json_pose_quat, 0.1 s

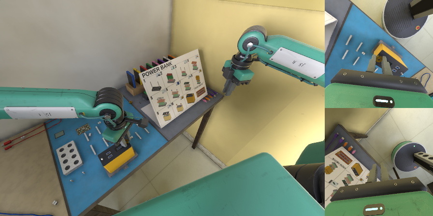R 437 -438 212, 0 0 -100, -99 14 0, 11. L 407 29 110, -1 0 -100, -76 65 0, 18. Base. Camera 130 -28 559, 65 -23 -73, -33 -94 0
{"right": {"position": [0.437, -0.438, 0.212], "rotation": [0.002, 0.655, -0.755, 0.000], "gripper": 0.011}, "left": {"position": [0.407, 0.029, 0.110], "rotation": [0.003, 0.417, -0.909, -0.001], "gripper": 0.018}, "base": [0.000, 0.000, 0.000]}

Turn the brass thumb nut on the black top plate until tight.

{"left": {"position": [0.407, 0.028, 0.109], "rotation": [0.003, 0.360, -0.933, -0.002], "gripper": 0.000}}
